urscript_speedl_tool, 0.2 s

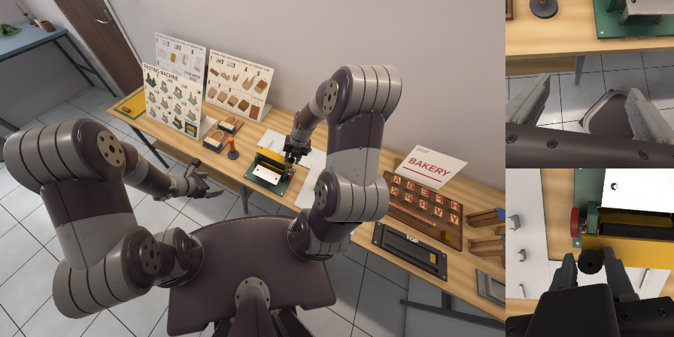R 170 615 406, 0 100 -1, -97 0 25, 36. L -166 627 297, 44 79 43, 71 -1 -70, 94. Base. Camera 758, 0 86 51, 100 0 0

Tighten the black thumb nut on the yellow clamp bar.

speedl(in_tool([0.001, 0.000, -0.003, 0.01, -0.01, -0.04]), a=5) # right
rq_move(156) # right
speedl(in_tool([0.000, 0.000, 0.000, 0.00, 0.00, 0.00]), a=5) # left
rq_move(0) # left
set_base([0.000, 0.000, 0.00])
